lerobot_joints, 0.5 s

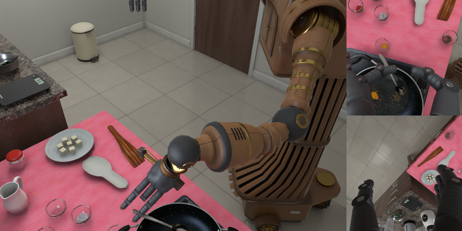R joints 110 -23 6 8 -115 -65, 666 32 528, 0 0 -100, 0 100 0, 126, tips 0 -75 145, 23 74 147, 0 74 147, -23 74 147. L joints 30 58 60 69 -87 32, 578 657 196, 38 -22 -90, -56 -83 -4, 26, tips 0 23 129, 23 -101 130, 0 -22 131, -23 -103 129. Torso joints 771. Camera 485 1210 921, 4 -78 -63, -100 -4 -1
{"right_j1.pos": 110.2, "right_j2.pos": -22.5, "right_j3.pos": 6.3, "right_j4.pos": 8.4, "right_j5.pos": -114.8, "right_j6.pos": -65.3, "right_grip.pos": 100, "right_thumb_x.pos": 0.0, "right_thumb_y.pos": -75.3, "right_thumb_z.pos": 145.1, "right_index_x.pos": 23.0, "right_index_y.pos": 73.6, "right_index_z.pos": 146.7, "right_middle_x.pos": 0.0, "right_middle_y.pos": 73.6, "right_middle_z.pos": 146.7, "right_ring_x.pos": -23.0, "right_ring_y.pos": 73.6, "right_ring_z.pos": 146.7, "left_j1.pos": 30.3, "left_j2.pos": 57.9, "left_j3.pos": 60.3, "left_j4.pos": 69.4, "left_j5.pos": -86.8, "left_j6.pos": 32.0, "left_grip.pos": 21, "left_thumb_x.pos": 0.0, "left_thumb_y.pos": 22.5, "left_thumb_z.pos": 129.4, "left_index_x.pos": 23.0, "left_index_y.pos": -101.5, "left_index_z.pos": 129.7, "left_middle_x.pos": 0.0, "left_middle_y.pos": -21.5, "left_middle_z.pos": 130.8, "left_ring_x.pos": -23.0, "left_ring_y.pos": -102.6, "left_ring_z.pos": 129.2, "t1.pos": 770.9}

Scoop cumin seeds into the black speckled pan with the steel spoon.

{"right_j1.pos": 110.3, "right_j2.pos": -22.5, "right_j3.pos": 6.1, "right_j4.pos": 8.4, "right_j5.pos": -114.7, "right_j6.pos": -65.3, "right_grip.pos": 100, "right_thumb_x.pos": 0.0, "right_thumb_y.pos": -75.3, "right_thumb_z.pos": 145.1, "right_index_x.pos": 23.0, "right_index_y.pos": 73.6, "right_index_z.pos": 146.8, "right_middle_x.pos": 0.0, "right_middle_y.pos": 73.6, "right_middle_z.pos": 146.8, "right_ring_x.pos": -23.0, "right_ring_y.pos": 73.6, "right_ring_z.pos": 146.8, "left_j1.pos": 36.7, "left_j2.pos": 54.0, "left_j3.pos": 51.1, "left_j4.pos": 60.7, "left_j5.pos": -82.8, "left_j6.pos": 46.0, "left_grip.pos": 21, "left_thumb_x.pos": 0.0, "left_thumb_y.pos": 22.5, "left_thumb_z.pos": 129.2, "left_index_x.pos": 23.0, "left_index_y.pos": -102.2, "left_index_z.pos": 129.0, "left_middle_x.pos": 0.0, "left_middle_y.pos": -20.8, "left_middle_z.pos": 130.8, "left_ring_x.pos": -23.0, "left_ring_y.pos": -103.1, "left_ring_z.pos": 129.2, "t1.pos": 770.9}
